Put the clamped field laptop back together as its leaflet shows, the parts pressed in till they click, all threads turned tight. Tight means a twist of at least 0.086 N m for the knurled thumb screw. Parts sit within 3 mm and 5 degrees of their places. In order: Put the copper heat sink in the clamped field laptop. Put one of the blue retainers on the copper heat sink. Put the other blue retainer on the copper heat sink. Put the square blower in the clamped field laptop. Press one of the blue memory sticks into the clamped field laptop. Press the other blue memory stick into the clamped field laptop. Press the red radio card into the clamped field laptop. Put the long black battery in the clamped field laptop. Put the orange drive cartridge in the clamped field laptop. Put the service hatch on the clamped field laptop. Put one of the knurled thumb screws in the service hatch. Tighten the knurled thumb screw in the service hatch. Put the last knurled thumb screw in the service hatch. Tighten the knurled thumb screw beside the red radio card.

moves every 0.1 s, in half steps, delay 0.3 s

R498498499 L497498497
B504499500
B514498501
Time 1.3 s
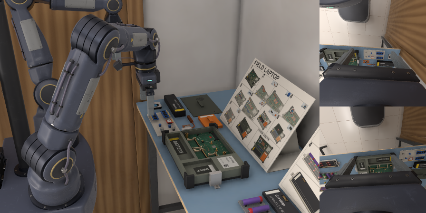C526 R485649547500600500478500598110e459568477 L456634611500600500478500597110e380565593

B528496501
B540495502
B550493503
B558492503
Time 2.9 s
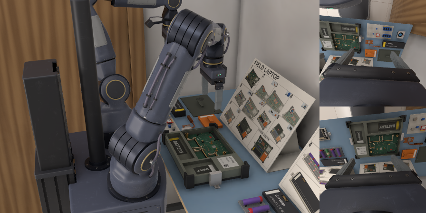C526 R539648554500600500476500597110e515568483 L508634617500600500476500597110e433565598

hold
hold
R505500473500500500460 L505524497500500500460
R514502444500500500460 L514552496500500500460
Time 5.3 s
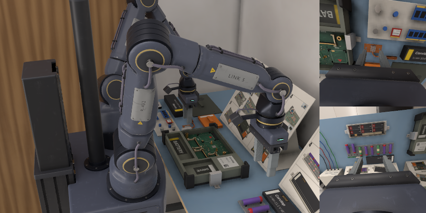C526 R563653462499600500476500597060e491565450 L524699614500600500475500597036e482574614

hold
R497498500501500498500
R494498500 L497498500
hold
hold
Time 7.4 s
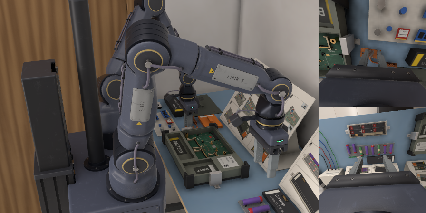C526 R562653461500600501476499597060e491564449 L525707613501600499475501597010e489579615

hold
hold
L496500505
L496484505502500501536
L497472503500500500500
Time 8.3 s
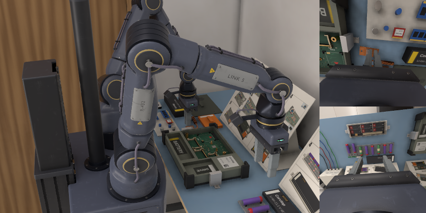C526 R562653462500600500476500597060e491565449 L524703615500600500475500597019e485576615

hold
hold
hold
L509500492500508500500
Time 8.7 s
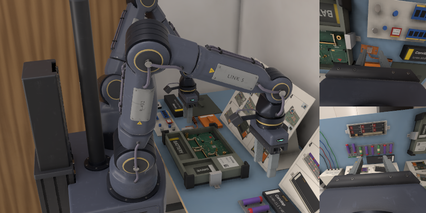C526 R562653462500600500476500597060e491564449 L524699615500600500475500597036e482574614

L517500483500514500500
L515498486500512500500
L504498495
hold
hold
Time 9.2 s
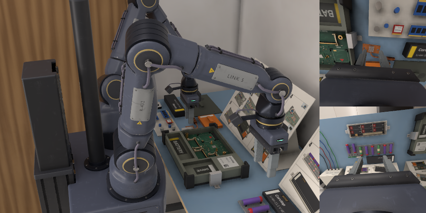C526 R562653462500600500476500597060e491564449 L527699612500600500481500598036e484575613

L497516500
L497532500
L497536500
L498530499
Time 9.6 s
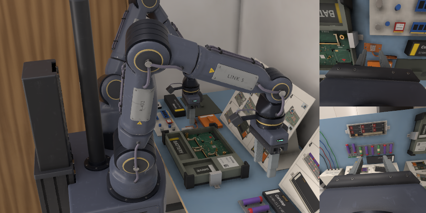C526 R562653462500600500476500597060e491564449 L527700612500600500482500598036e485575614

L498524499
L498520499
L497514500
hold
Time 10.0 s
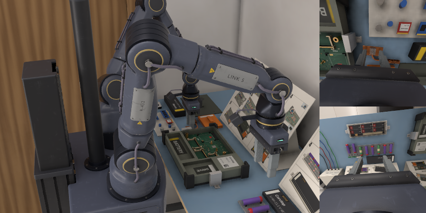C526 R562653462500600500476500597060e491564449 L527707612500600500482500598036e491579615

L500500500
hold
L498500499500500500464
hold
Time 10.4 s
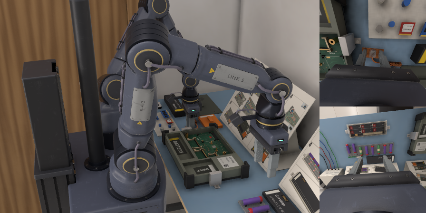C526 R562653462500600500476500597060e491564449 L527709612500600500482500598036e492580615

hold
hold
hold
hold
hold
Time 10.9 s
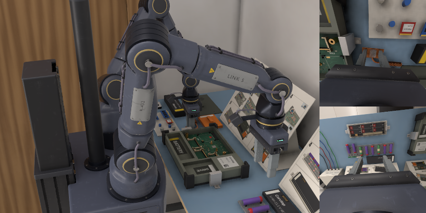C526 R562653462500600500476500597060e491564449 L527709612500600500482500598020e493580615

hold
L499470502
L498438499
L498412496
L505406485
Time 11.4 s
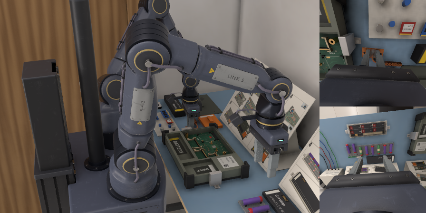C526 R563653462500600500476500597060e491564449 L527707612500600500482500598017e491579615

L520422452500498500500
L536444415500496500500
L546470394502494501500
L548488386
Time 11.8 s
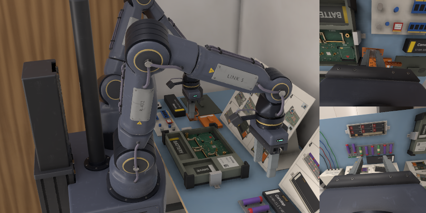C526 R562653462500600500476500597060e491564449 L530688605500600500481500598017e478571610

L545502389500496500500
L544512393498496499500
L536528412498496499500
L528542434
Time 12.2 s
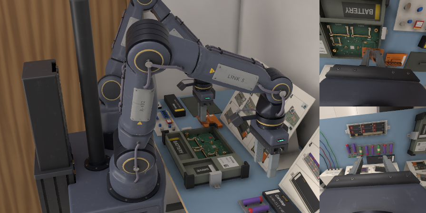C526 R562653462500600500476500597060e491564449 L539686584499600501478499598017e487571601

L516548463e552528482
L503544487
L499526502
hold
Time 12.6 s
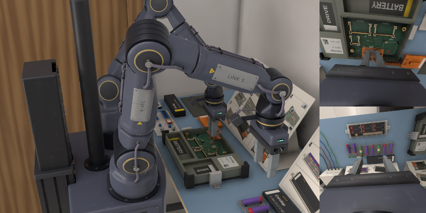C526 R563653462500600500476500597060e491564449 L545694569499600500476499597017e500576594

hold
hold
L496508502500498500500
L496516502
L499518502
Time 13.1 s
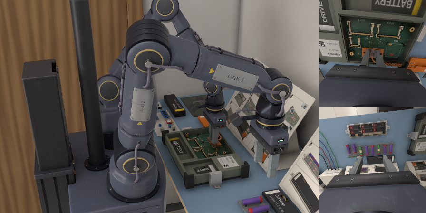C526 R562653462500600500476500597060e491564449 L545698569500600500476500597017e503577593

L500512500
L497508500
L497508500
L497508500
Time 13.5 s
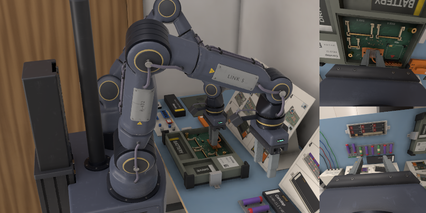C526 R562653462500600500476500597060e491564449 L545701570500600500476500597017e505579593

L499506502
hold
L499500502
hold
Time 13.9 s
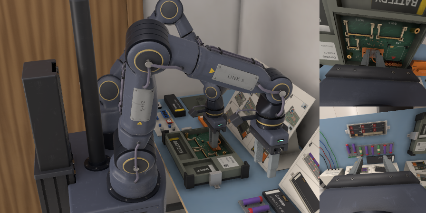C526 R562653462500600500476500597060e491564449 L545703570500600500475500597017e506580592

hold
L497500500500500500510
L497500500500500500508
hold
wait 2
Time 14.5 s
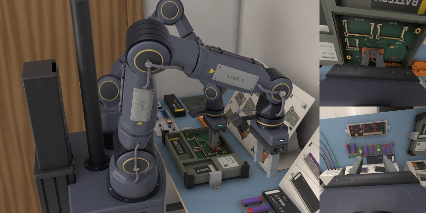C526 R562653462500600500476500597060e491564449 L545703570500600500475500597018e507580592

hold
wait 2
L497468500
L495440503500496500497
L476430522501490498500
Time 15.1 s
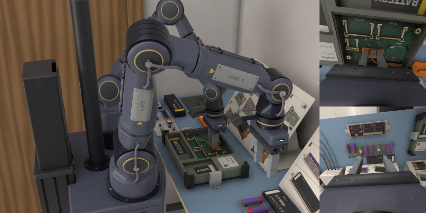C526 R562653462500600500476500597060e491564449 L545703570500600500475500597025e507580592

L453438546500482500500
L430452569500472500500
L416472583500466500500
L409488588500460500500
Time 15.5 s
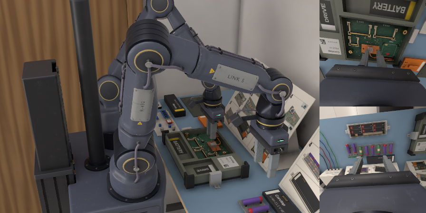C526 R562653462500600501476499597060e491564449 L540690574500600500468500595022e494572596

L409494591500458500500
L408498592502458501500
L409502588500458503500
L410508586499460502500
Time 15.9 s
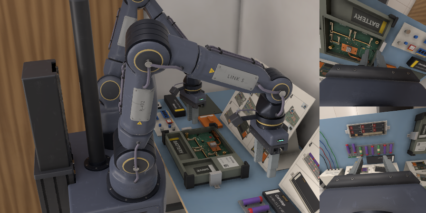C526 R562653462500600501476499597060e491564449 L522686593501600500443500582022e473566603

L414516585500464500500
L426526574502472501500
L439536559502480501500
L464542535502488501500
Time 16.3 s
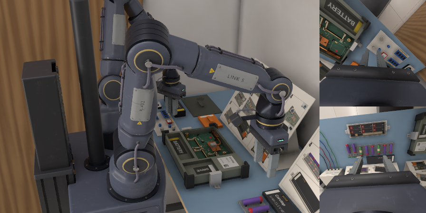C526 R562653462500600500476500597060e491564449 L503688612500600499422501562022e459565606

L484542515502494501500
L495526503
L497510500
L498500499501500498500
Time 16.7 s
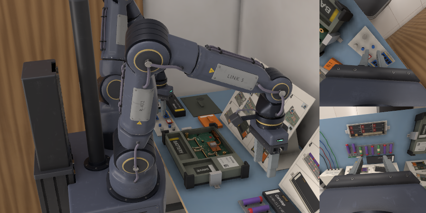C526 R562653462500600500476500597060e491564449 L495697620500600500415500553022e464567609

hold
hold
L500514500
L500530500
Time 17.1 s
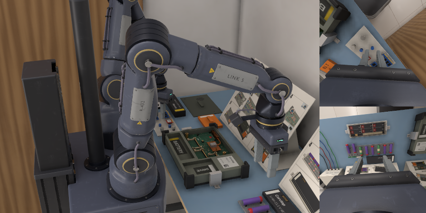C526 R562653462500600500476500597060e491564449 L495698620500600500415500553022e465567610

L500536500
L500532500
R498498499 L498524499
L497518500
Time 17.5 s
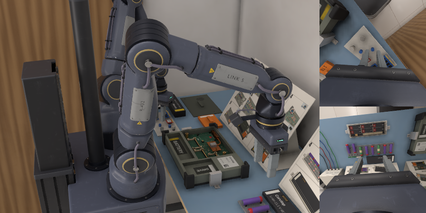C526 R562653462500600500476500597060e491564449 L495703620500600500415500553022e472570612

L497512500
L498506499
hold
hold
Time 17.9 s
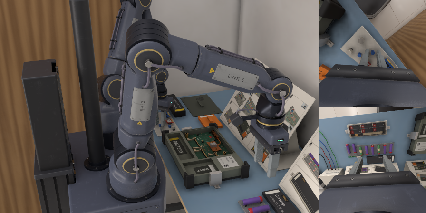C526 R563653462500600500476500597060e491564449 L495708620500600500415500553022e478573614

hold
L499498502500500500478
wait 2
L498500499
hold
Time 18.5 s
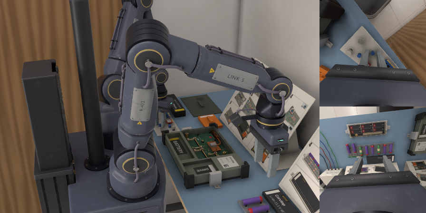C526 R563653462500600500476500597060e491564449 L495708621500600500415500553022e478573615

hold
hold
hold
L498468499
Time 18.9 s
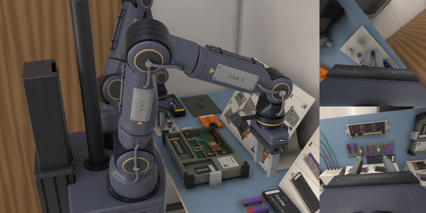C526 R563653462500600500476500597060e491564449 L495708620500600500415500553011e478573615

L500436497
L506416490500496500500
L521410479500490500500
L552430455500482500500
L580456431499476502500
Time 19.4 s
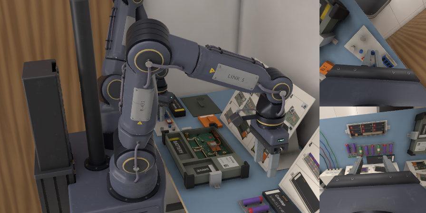C526 R562653462500600500476500597060e491564449 L496697620500600500415500552011e465567609

L594480418499472502500
L595490413498470499500
L595496413498468499500
L597500412498468499500e589512473
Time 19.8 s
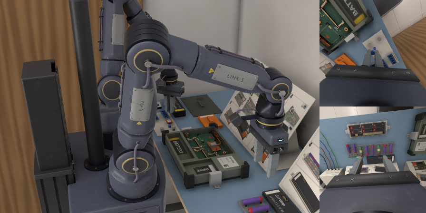C526 R563653462500600500476500597060e491564449 L513686604499600501406499535011e464565604

L594508415498470499500e590518466
L590516416498472499500e590522456
L577530429500478497500e586528455
L557540449500484497500
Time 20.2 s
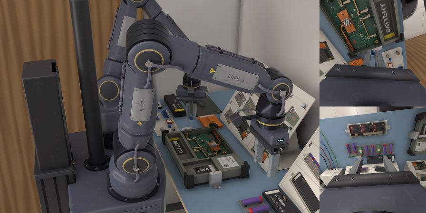C526 R563653462500600500476500597060e491564449 L531686588499600500401499515011e482567598

L532548472
L511546491500496500500
L500530500500498500500
L497510503
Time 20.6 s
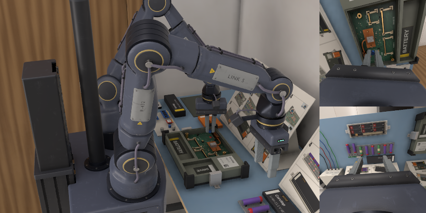C526 R563653462500600500476500597060e491564449 L544694576500600500400500503011e498573589

hold
hold
L499506502
L499514502
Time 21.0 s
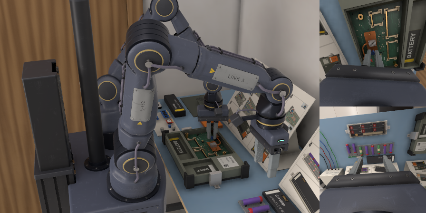C526 R562653462500600500476500597060e491564449 L544698576499600500400499502011e501575588

L499518502
L497514500
L497510500
L497506500
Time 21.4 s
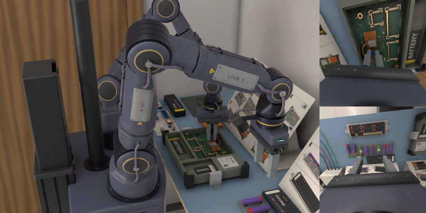C526 R563653462500600500476500597060e491564449 L544701576499600500400499502011e503576588

L499506502
L499510502
L499514502
L497516500
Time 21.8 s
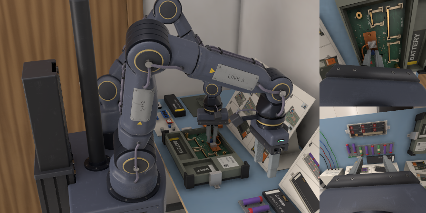C526 R562653462500600500476500597060e491564449 L544702576500600500400500502011e504577588

hold
hold
L497516500
hold
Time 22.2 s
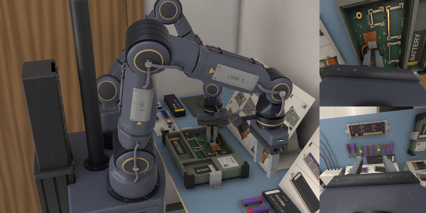C526 R562653462500600500476500597060e491564449 L544703576500600500400500502011e505577588

hold
hold
L497508500
L497500500
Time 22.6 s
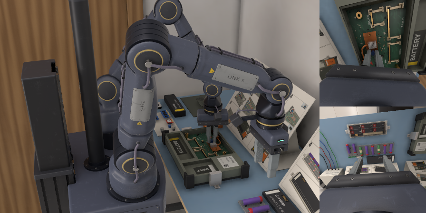C526 R562653462500600500476500597060e491564449 L544703576500600500400500502011e505578588

L497496500
L497494500
hold
hold
L499494502500500500510
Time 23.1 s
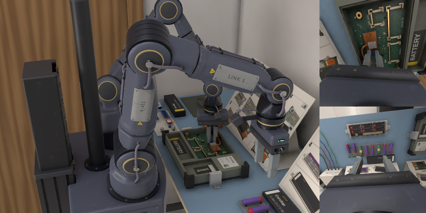C526 R563653462500600500476500597060e491565449 L544703576500600500400500502011e505577588

L499494502500500500508
hold
hold
hold
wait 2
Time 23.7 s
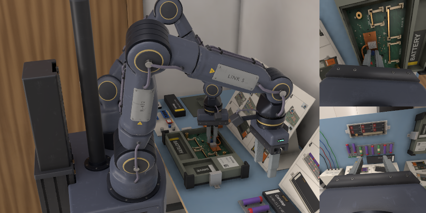C526 R563653462500600500476500597060e491564449 L544702576500600500400500502019e504577588

hold
hold
L497470500
L493442505500498500503
L475430523498496499500
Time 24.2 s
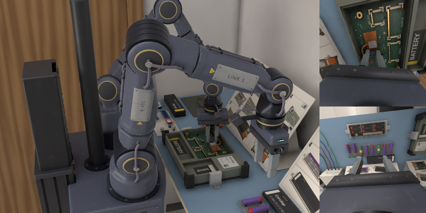C526 R563653462500600500476500597060e491564449 L544702576500600500400500502019e504577588

L451440548500492500500
L432458571500488500500
L420478584500486500500
L412492590500484500500
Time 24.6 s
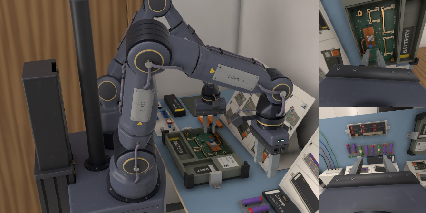C526 R563653462500600501476499597060e491564449 L539689582500600500400500499020e491570592

L412498590500484500500
L413506586502486501500
L415514587502486501500
L428526572502488501500
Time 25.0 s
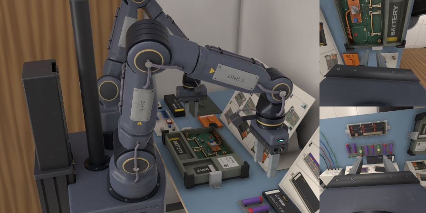C526 R562653462500600501476499597060e491564449 L522686600500600499401500488022e474566600

L445536555500492500500
L467544532500496500500
L485544514502496501500
L496526502
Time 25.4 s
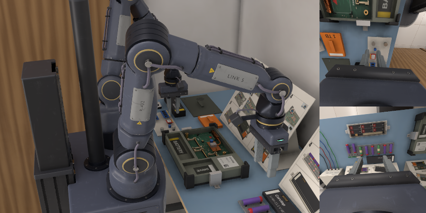C526 R562653462500600500476500597060e491564449 L507692616500600499402500479022e468566605

L500508500
hold
hold
L498514499
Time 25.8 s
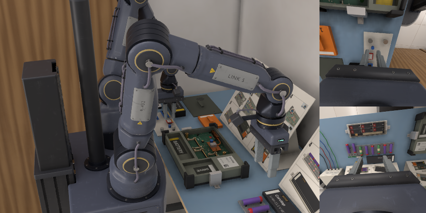C526 R563653462500600500476500597060e491564449 L505698618500600500403500478022e474568607

L497530500
L499536502
L499532502
L498526499
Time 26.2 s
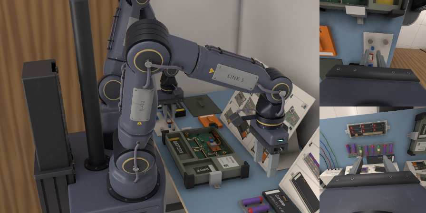C526 R563653462500600500476500597060e491564449 L505701618499600500403499478022e478570608

L498520499
L498512499
L497504500
hold
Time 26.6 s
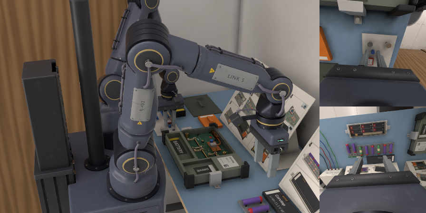C526 R563653462500600500476500597060e491564449 L505707618499600500403499478022e485574610

hold
L500500500498500499478
hold
hold
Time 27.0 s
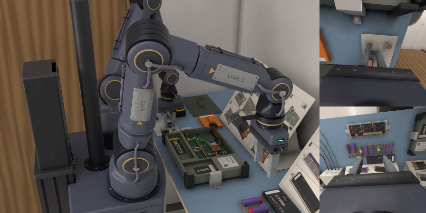C526 R562653462500600500476500597060e491564449 L505708618500600500403500478022e486574610

hold
hold
hold
hold
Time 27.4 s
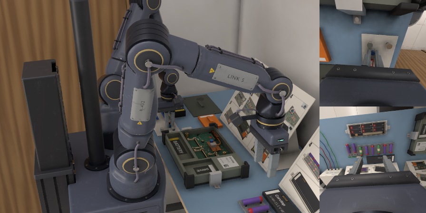C526 R563653462500600500476500597060e491564449 L505708618500600499403500478011e485574611

hold
L498472499
L498444499
L501420496
L506414487
L531430458
L554452431502500501500
